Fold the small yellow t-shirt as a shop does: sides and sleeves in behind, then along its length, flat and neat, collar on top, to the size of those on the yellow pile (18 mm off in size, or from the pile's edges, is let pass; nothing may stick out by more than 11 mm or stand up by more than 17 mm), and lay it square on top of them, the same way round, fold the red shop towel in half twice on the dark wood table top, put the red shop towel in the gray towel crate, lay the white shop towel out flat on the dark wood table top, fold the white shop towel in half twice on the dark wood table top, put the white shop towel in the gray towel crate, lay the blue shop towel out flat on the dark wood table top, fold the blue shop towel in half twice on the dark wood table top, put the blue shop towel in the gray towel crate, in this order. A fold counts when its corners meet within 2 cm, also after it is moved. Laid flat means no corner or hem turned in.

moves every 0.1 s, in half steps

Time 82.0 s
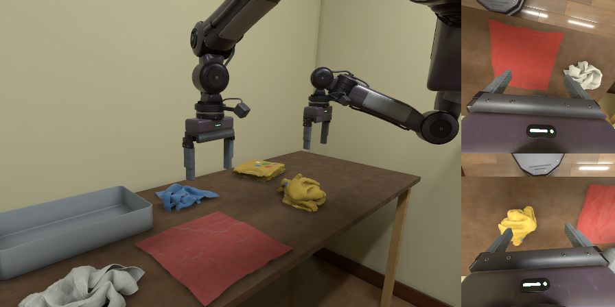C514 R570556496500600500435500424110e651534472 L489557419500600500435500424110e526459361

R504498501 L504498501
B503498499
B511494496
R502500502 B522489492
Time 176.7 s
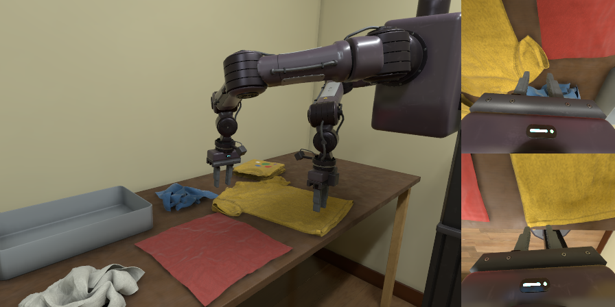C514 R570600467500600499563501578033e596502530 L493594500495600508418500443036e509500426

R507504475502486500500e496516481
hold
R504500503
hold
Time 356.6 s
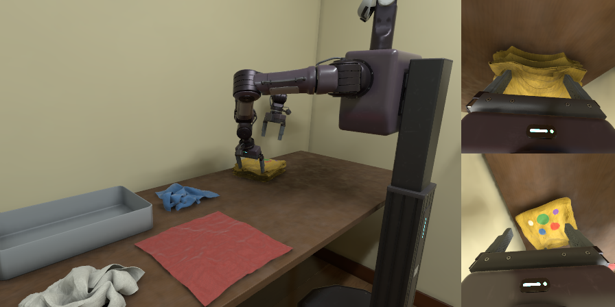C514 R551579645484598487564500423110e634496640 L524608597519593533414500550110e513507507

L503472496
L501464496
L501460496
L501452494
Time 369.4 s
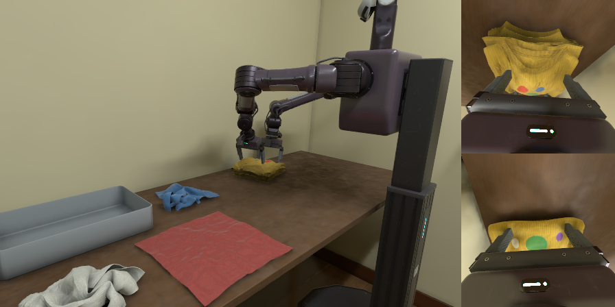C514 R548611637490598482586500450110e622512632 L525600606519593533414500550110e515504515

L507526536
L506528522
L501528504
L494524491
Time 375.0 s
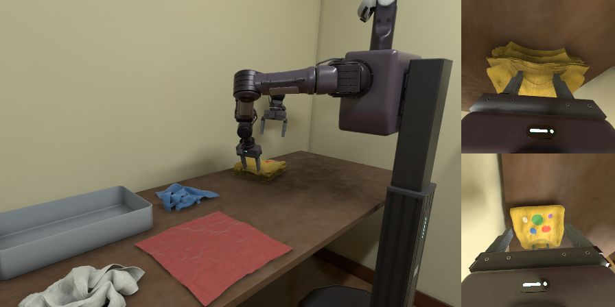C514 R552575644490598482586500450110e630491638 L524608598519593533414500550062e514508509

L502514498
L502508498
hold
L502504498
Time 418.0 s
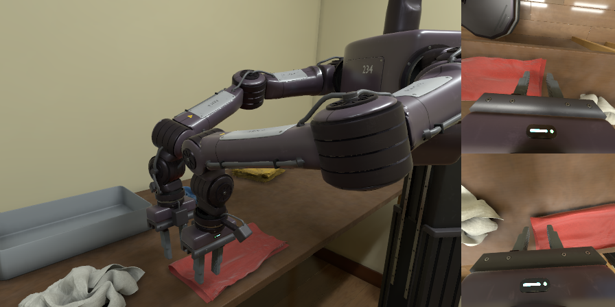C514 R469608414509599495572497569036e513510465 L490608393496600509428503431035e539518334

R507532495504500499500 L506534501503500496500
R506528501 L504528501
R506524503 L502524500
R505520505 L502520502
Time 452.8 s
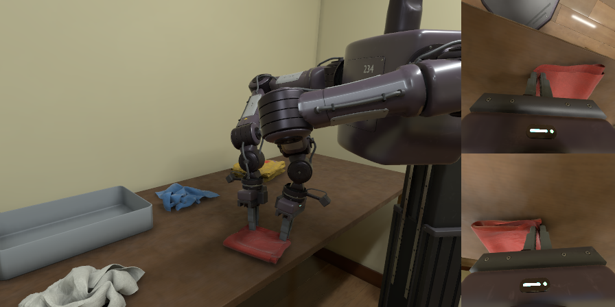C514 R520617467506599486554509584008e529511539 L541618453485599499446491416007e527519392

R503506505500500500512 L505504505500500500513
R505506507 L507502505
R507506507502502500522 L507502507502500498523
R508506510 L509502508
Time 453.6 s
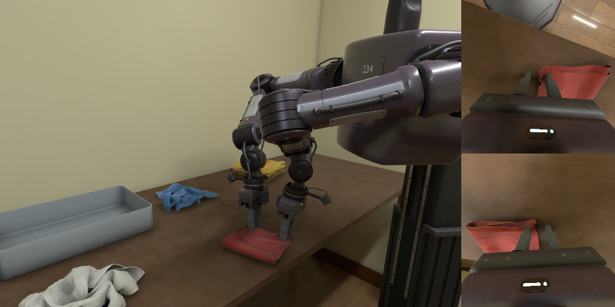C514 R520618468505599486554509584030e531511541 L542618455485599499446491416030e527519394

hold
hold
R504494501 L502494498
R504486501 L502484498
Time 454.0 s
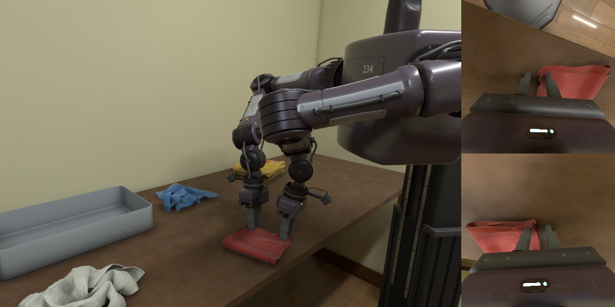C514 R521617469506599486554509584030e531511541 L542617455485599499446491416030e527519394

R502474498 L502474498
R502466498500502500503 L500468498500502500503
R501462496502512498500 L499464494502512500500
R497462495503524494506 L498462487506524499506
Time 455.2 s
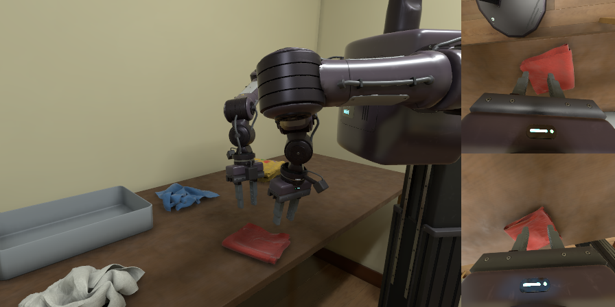C514 R514597465510598485584500555039e530504540 L537597441491598515417501445039e524504364

R502500500
hold
hold
L502500498
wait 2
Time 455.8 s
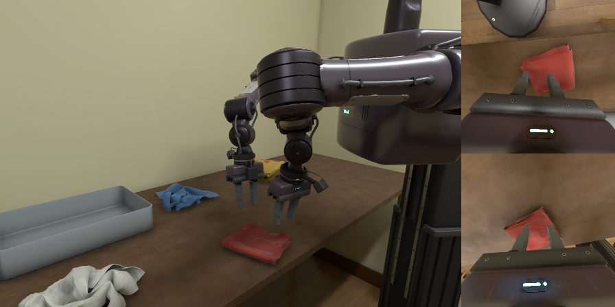C514 R514597465510598486584500555039e530504540 L537597441491598515417501445039e524504364

B500501498
B499505491
B497510481
B496515471
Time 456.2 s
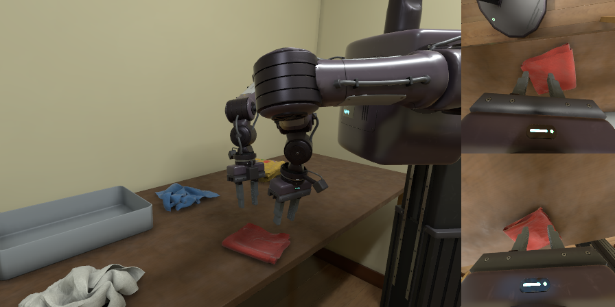C514 R515598466509598485585500552039e534504541 L538597441492598515415501447039e523504365

B495521461
B494525453
B493529445
B492533438
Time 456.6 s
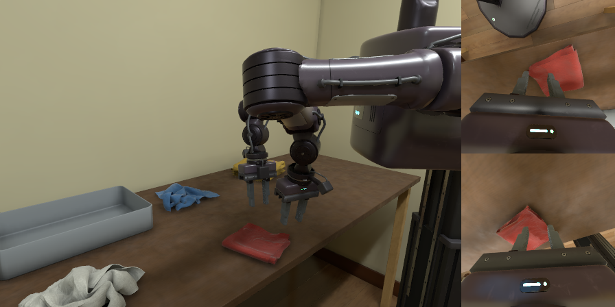C514 R524597468507598484592500540039e553504540 L544597440494598516409501459039e518504367

B492536432
B491538428
B491540424
B491541422
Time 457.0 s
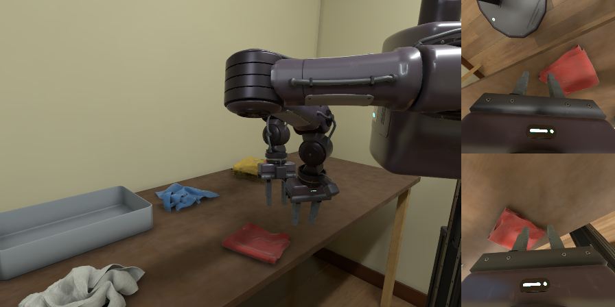C514 R539597470503598483598500519039e582504533 L552597438497598517402501480039e510504372

B492542420
B491542421
B491541423
B491539426
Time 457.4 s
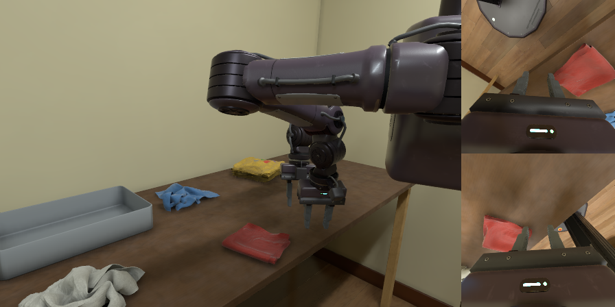C514 R554597467499598483600500495039e612504519 L559597434502598517400501504039e503504380

B492537429
B493534435
B493531442
B494527450
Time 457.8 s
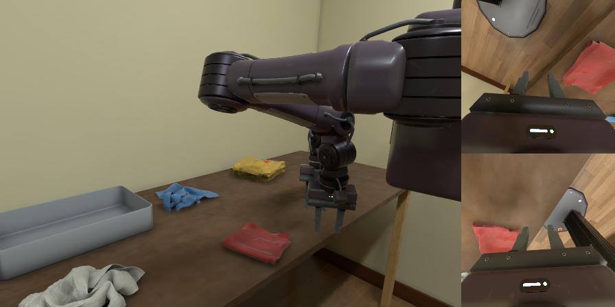C514 R567597463496598483597500475039e633504501 L565597429505598517403501524039e499504387

B494522458
B495517466
B497512476
B498507486
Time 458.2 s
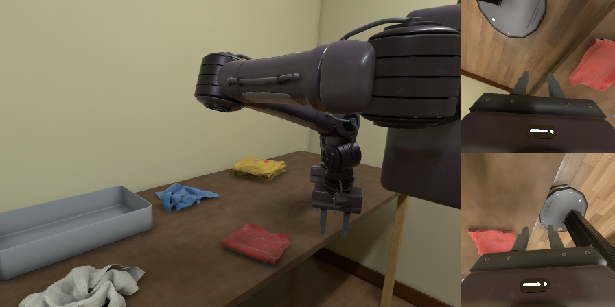C514 R573597459494598484594500465039e643504490 L567597426507598516406501534039e498504391

hold
hold
R491504492503504505507 L489502496503504505506 B500500500
R478508486508508510519 L475508493506508511516
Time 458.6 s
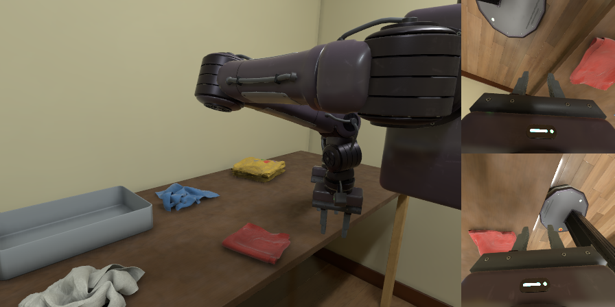C514 R573598459492599485593501463039e644504490 L567597426506598517407499536039e497503391

R466512477511512516500 L460512488511512516500
R458516474514516521525 L447516488514516521526
R454516473516518521500 L441516489514518523500
R454516473516518521512 L443516489514518523512
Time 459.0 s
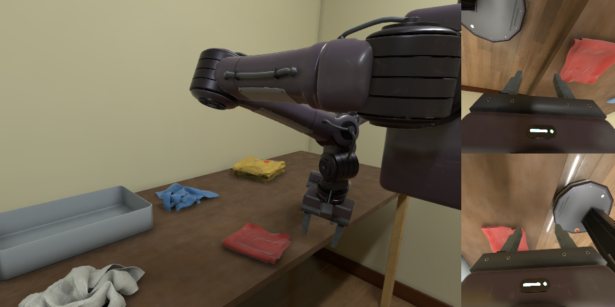C514 R564601454478597496587518453069e641508489 L556601424494596526413482546065e496502390

R454518473516518523500 L443516491514518523500e490490490
R454518473516518523511 L443516489514518523510e490490488
R454516473516518523500 L443516489515518525500e491494492
R454514475516518523512 L445516489515518525510
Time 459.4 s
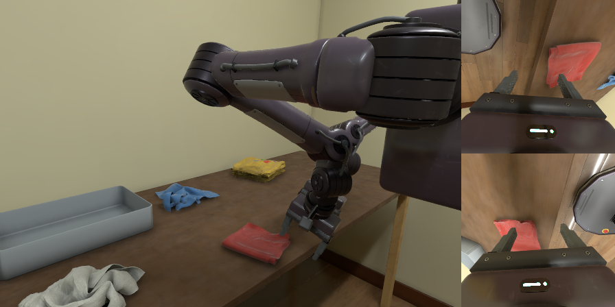C514 R554606449462592512575538446092e633515489 L544605422481591538425462554085e494500388

R456514475514518521500e453534489 L445516489514518523500e482502478
R458514476514516521506e452532487 L447514492514516521505e471510462
R465512479513514519500e460528488 L457512492511514518500e471514460
R477508483510510514500 L469508492508510514500e479506470
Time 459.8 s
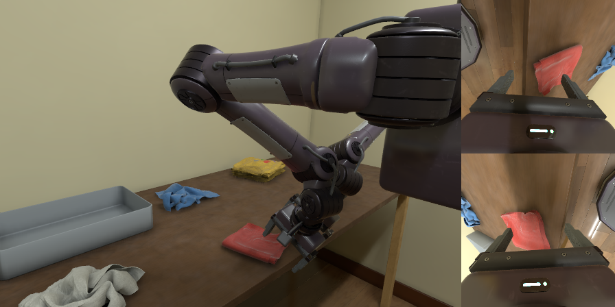C514 R545609444451583526561554442110e624523486 L532608421473583549439446558100e489503381

R487502491 L485502495e489496484
L498500498502502502500e497496495
R502498498500500500500
hold
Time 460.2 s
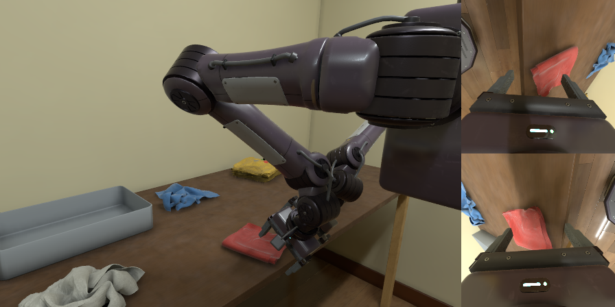C514 R543609443449581529558557442110e622524486 L530609420471581551443442558100e488503379

hold
hold
hold
R502498500
L504498501
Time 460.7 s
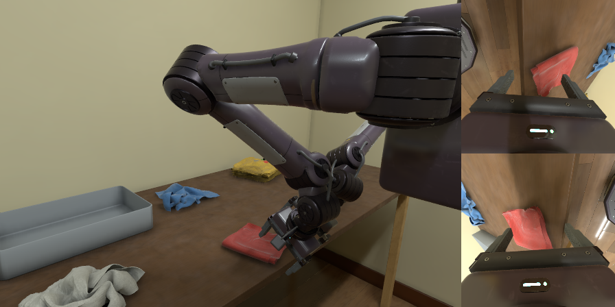C514 R543609443449581529558557442110e622524486 L530609420471581551443443558100e488503379

hold
R502500498
hold
hold
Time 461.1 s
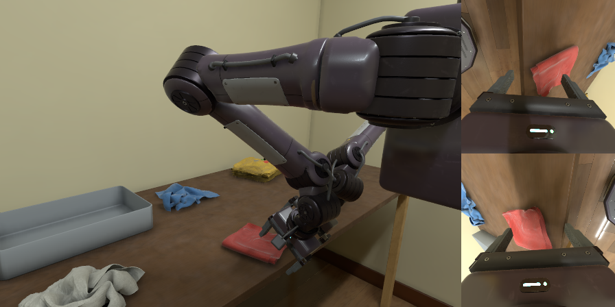C514 R544609443449581529558557442110e622524486 L530609420471581551443443558100e488503379

R504510499500500502500 L506510503
R508524502498498502500 L510524510502502498503
R510534502497496504500 L513536517503502496500e513510519
R512540502497496504500 L513542519503504496504e510516514
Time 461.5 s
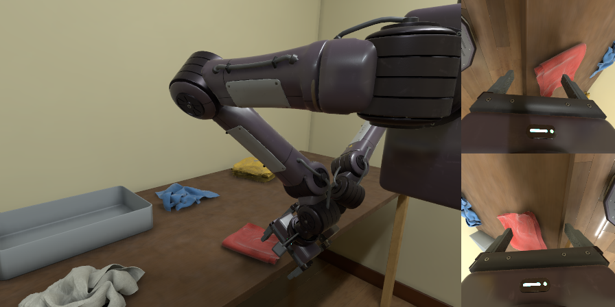C514 R545615444447580527558557442110e621521486 L532615423473581553442443558100e490505382

R508540502497498504500 L510540510503504496500e509518508
R504536499e491508496 L506534503505502497500e504520501
R502532498500498502500e505520495 L504532499e497524495
R503528496e513526494 L503528496e498526491
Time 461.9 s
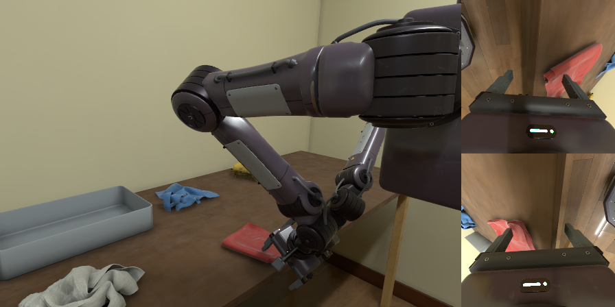C514 R546623444446580525558558442110e619522485 L533623424475580555442442558104e490510382

R507518495e513522494 L505516495e494518491
R510506492e513516496 L507506493e496514489
R515500487e513510498 L512502490e496514489
R522500482e513510498 L515500487e496514489
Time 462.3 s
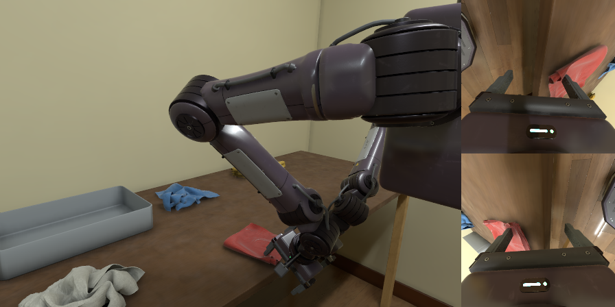C514 R548625442445580525558558442110e621526485 L535624423475580555442442558104e490514380

R526500481e517514497 L517498485e499512494
R527500477e519516498 L520498481e502512498
R529500475e517516495 L522498482e502514500
R532500474e515516495 L524500480e504514501
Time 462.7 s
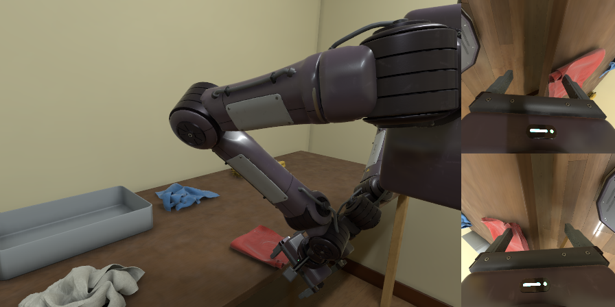C514 R554625437445580525558558442110e625529484 L539624419475580555442442558104e490517379

R534500470e509516494 L525500478e506514503
R534500470e501514494 L525500478e506514503
R530500473e497512495 L520500481e504514501
R522500480e497510495 L517498485e504510501
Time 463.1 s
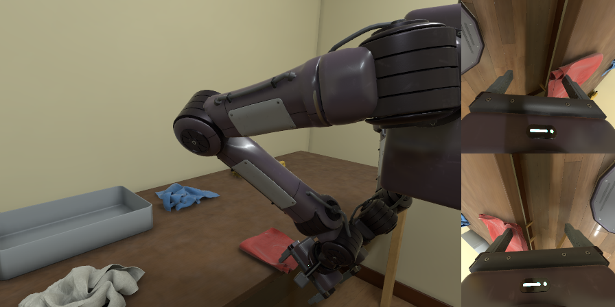C514 R561625432445580525558558442110e625532483 L544624415475580555442442558104e491521379

R512500488e500506498 L510498492
Re504502501
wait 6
L500500498
hold
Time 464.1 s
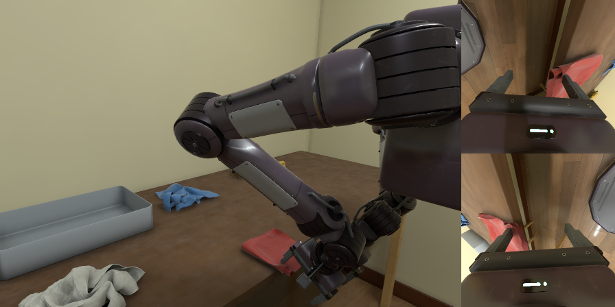C514 R562625431445580525557558442110e624533482 L545624415475580555442442558104e491522379

hold
R498496502500500500491 L498496502500500500491
R495492505500500500472e530502502 L493492507500500500474
R490486510e542502502 L488488510
R488482512500500500460e540500504 L488484512500500500460
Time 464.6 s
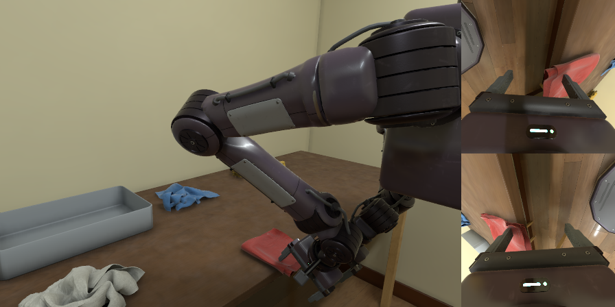C514 R560624432446580526558558442106e628533483 L543623416475580555442442558104e490520378

R485480513500500500460 L488482512500500500460
R485482513500500500460 L485482513500500500460
R485482513500500500468 L485484513500500500462
R488482512500500500473 L488484512500500500467
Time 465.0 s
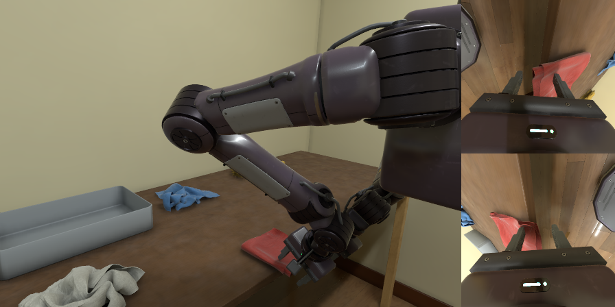C514 R557620436446580525558558442049e635532483 L540620420475580554442443558064e487518374

R490484510 L490486510
R494490509 L493490507
R497494504 L497494504
hold
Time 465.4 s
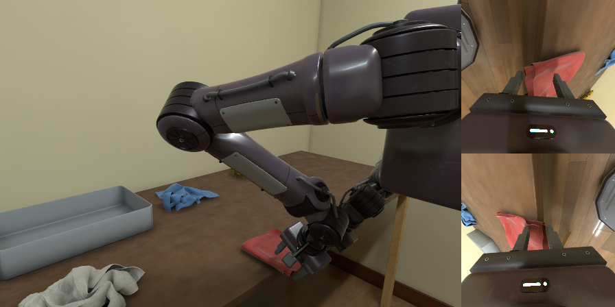C514 R555617438446580525558558442036e637531484 L538617421475580554442443558062e486517372

hold
R502500498500500500464 L500500498500500500460
L500500498500500500465
R501500496
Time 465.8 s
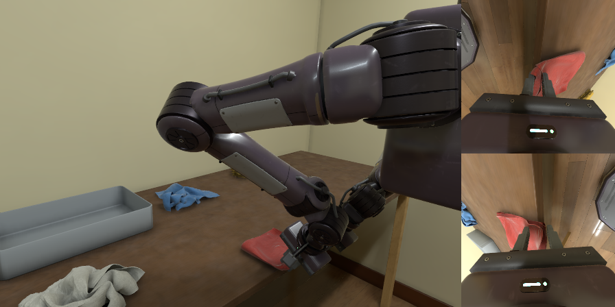C514 R555617438446580525558557442036e638531484 L538617422475580554442443558012e486517372

R501500496
hold
hold
hold
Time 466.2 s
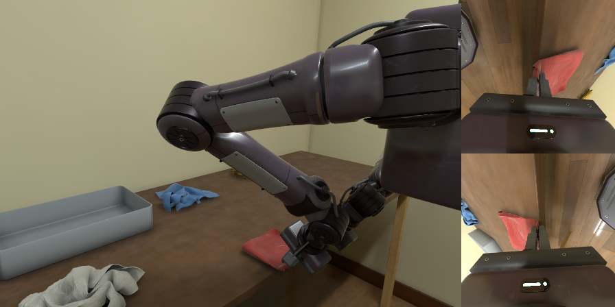C514 R554616438445580526557558442004e637531484 L538617422475580555442442558004e486517372

hold
hold
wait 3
R500498498497500495500 L500496500496500497500
R498488502495500493500 L495484503495500495500e487498473
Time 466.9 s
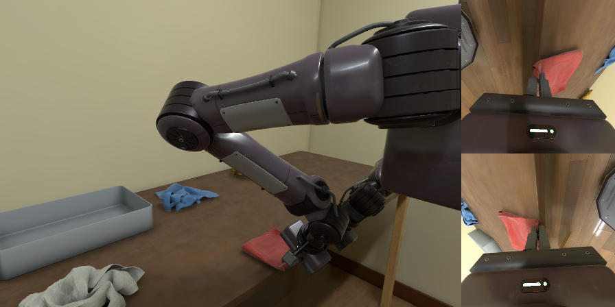C514 R554616438446580525558557442004e638532483 L538616422475580555442443558004e485517371

R491472506493500493500 L491472506491500492500e479498459
R486458510491500492500 L486460511490500490500e480496455
R483454513490500490500 L481454513490500490500
R482452517492500488500e482524490 L479450514491500492500
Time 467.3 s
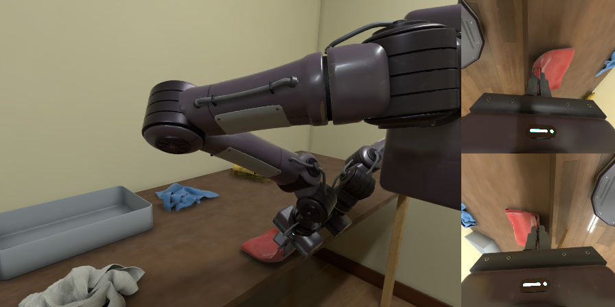C514 R551608440451585520561550438004e645536480 L535609424481585549439451562004e481516362

R478450520492500490500e461508501 L476448518491500492500
R471448523494500491500 L472448519491500492500
R467446522494500491500 L470446521491500492500
R465442522494500491500e436472516 L465444522493500493500
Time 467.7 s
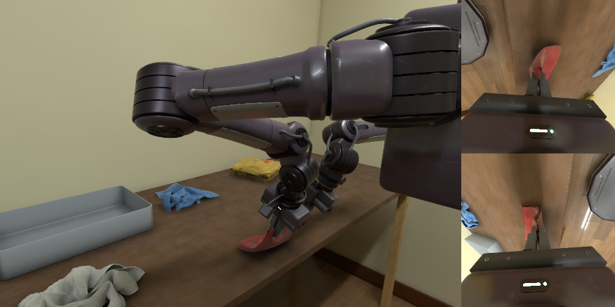C514 R545597445457589514564542435004e635536481 L529597429487589543436459565004e479509359

R461442521493500493500e434444524 L461444523493500493500
R459444523493500493500e440432525 L459444523493500493500
R457446522493500493500e445428520 L459446523491500492500
R455450520493500493500e447430512 L457450522491500494500
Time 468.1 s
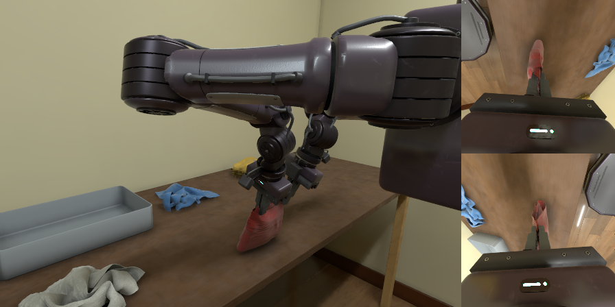C514 R536585450462592510566534433004e622523486 L520585434492592538434466567004e477501355

R456454518493500493500e450432507 L455456520493500495500
R454458518495502495500e456434504 L454458518497502495500
R451462513496504497500e454434497 L448460514498504498500
R446462506498504498500e449432492 L445462510498504498500
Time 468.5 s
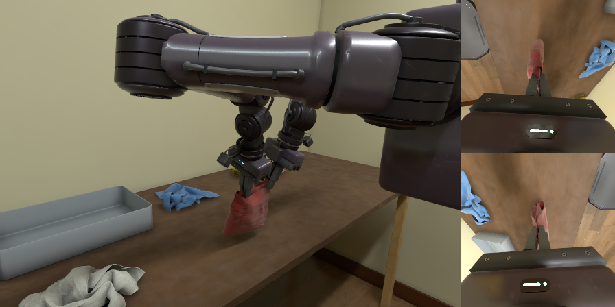C514 R526576454466594506566529431004e612508487 L509576438495594535434471569004e477495351

R441464501498504500500e444436485 L440464505498504498500
R437464498498506500500e443440477 L435466500498506500500
R434466495498506498500e437462469 L429466497496506499500
R431468491498506498500e432478462 L426468494496504497500
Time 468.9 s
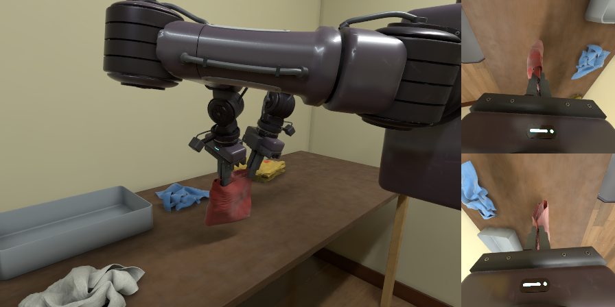C514 R511569455468594507564527428004e599495482 L494568439498594533437473573004e476492345

R427472486496504499500e433484458 L425470489498504498500
R424472483498504500500 L421472487498506500500
R422474481498506500500 L418472484498506500500
R423478479498506500500 L420478482498504498500
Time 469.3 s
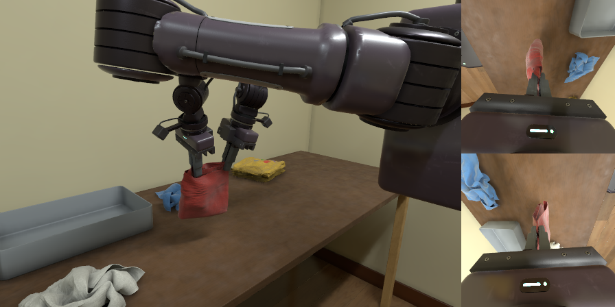C514 R494563451469595506561525425004e584492472 L476562436501595532439475575004e476490340

R436484482498504500500e441482438 L434482485498502500500
R456488487e459478449 L453486491498502500500
R481492494e477488471 L478492496
R500496500
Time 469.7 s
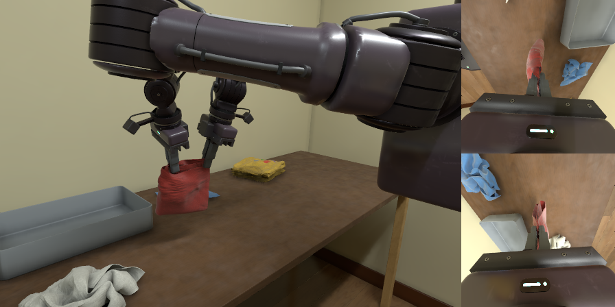C514 R483561448470595506560524424004e576488462 L464560434503595531440477576004e477489340

hold
hold
hold
hold
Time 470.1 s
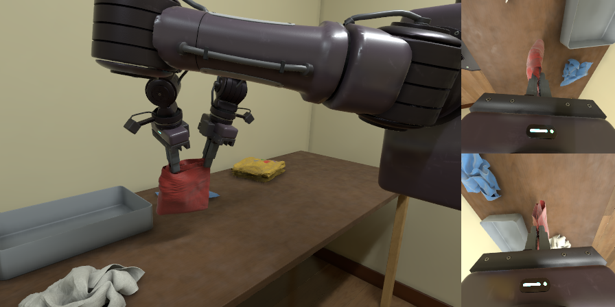C514 R483561448470595506560524424004e576488462 L465560434502595531440476577004e477489340

hold
B501501500
B504503501
B510506502
